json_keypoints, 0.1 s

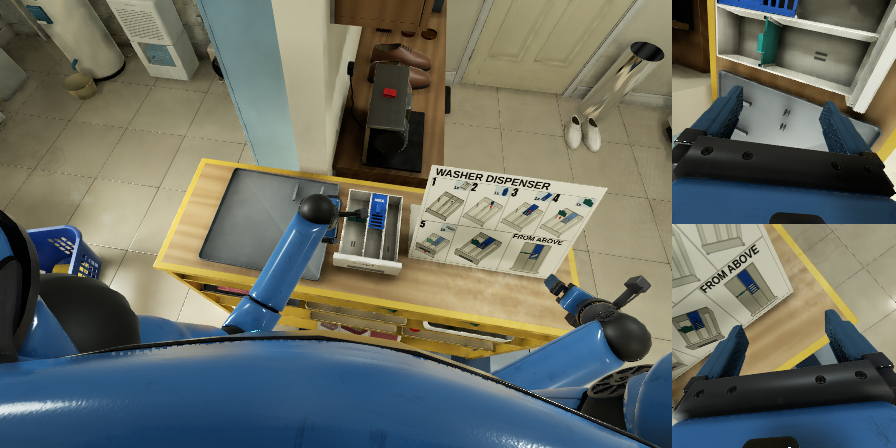R 359 -498 190, 56 -28 -78, -46 -89 -2, 94. L 495 74 117, 38 -11 -92, -92 -1 -38, 94. Base. Head 9 63. Camera 93 9 907, 45 7 -89, 15 -99 0
{"right": {"points": [291.3, -465.1, 283.7, 384.8, -447.6, 191.0, 332.2, -548.7, 188.9]}, "left": {"points": [449.6, 87.1, 227.3, 442.9, 73.3, 95.4, 548.0, 74.7, 139.0]}, "base": [0.0, 0.0, 0.000], "head": [0.153, 1.100]}

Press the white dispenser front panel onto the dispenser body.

{"right": {"points": [291.1, -465.0, 283.8, 384.6, -447.5, 191.1, 332.0, -548.7, 189.0]}, "left": {"points": [443.1, 132.0, 228.8, 446.3, 123.3, 96.3, 547.8, 123.7, 147.5]}, "head": [0.152, 1.100]}
